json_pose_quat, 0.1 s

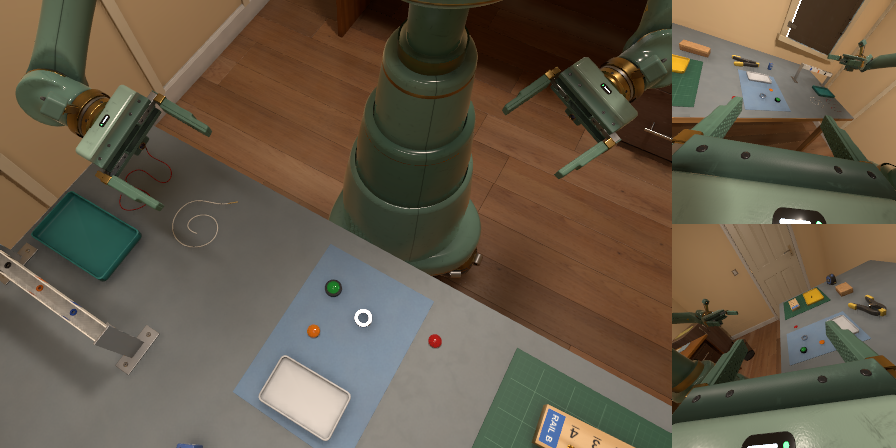R 294 -397 259, 53 83 -16, 80 -55 -22, 110. L 257 111 214, 48 -85 -20, -84 -51 19, 110. Camera 642 -173 795, -42 -2 -91, 4 100 -5
{"right": {"position": [0.294, -0.397, 0.259], "rotation": [0.373, -0.705, -0.289, -0.530], "gripper": 0.110}, "left": {"position": [0.257, 0.111, 0.214], "rotation": [0.370, 0.704, -0.327, 0.511], "gripper": 0.110}}

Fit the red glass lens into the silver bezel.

{"right": {"position": [0.295, -0.397, 0.260], "rotation": [0.374, -0.704, -0.289, -0.530]}, "left": {"position": [0.257, 0.111, 0.200], "rotation": [0.370, 0.704, -0.328, 0.511]}}
